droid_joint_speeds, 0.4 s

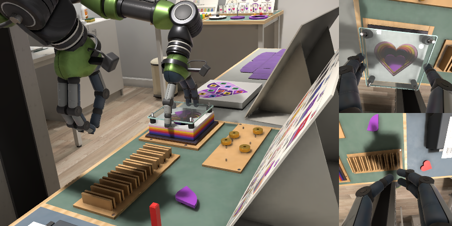R joints 5 -9 105 40 -98 91, 407 -177 172, 0 0 -100, -1 -100 0, 7, tips 0 -13 145, 12 11 146, -12 11 146. L joints 3 -7 86 39 -83 81, 398 172 61, -1 2 -100, 1 -100 -2, 126, tips 0 71 145, 12 -72 146, -12 -72 146. Torso joints 827. Base. Camera 850 -637 414, -48 80 -36, 87 49 -8

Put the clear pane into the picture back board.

[0.00, 0.00, 0.00, 0.00, 0.00, 0.00, 0.95, 0.000, 0.000, 0.000, 0.000, 0.000, 0.000, 0.000, 0.000, 0.000, 0.00, -0.01, 0.03, 0.00, -0.01, 0.01, 0.00, 0.000, 0.037, -0.007, 0.000, -0.032, -0.009, 0.000, -0.031, -0.009, 0.000, 0.000, 0.000, 0.000]
